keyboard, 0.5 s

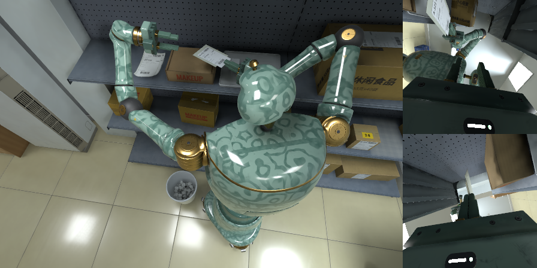R 77 666 717, -79 -3 61, -9 99 -6, 0. L -127 539 701, 98 13 -15, 13 -99 -2, 37. Base. Camera 1932, -4 87 49, 100 5 0

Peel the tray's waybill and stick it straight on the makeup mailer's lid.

R> a13 r21 s26 i6 q18 j5
